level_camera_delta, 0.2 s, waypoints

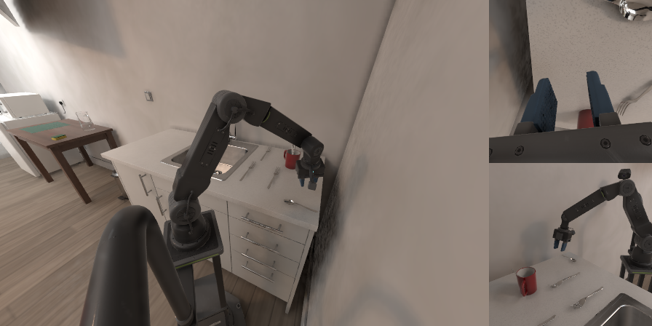R 266 408 559, 16 96 23, -99 15 6, 37. Camera 502, 0 50 87, 100 0 0

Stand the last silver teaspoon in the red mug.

R499509476476461490500
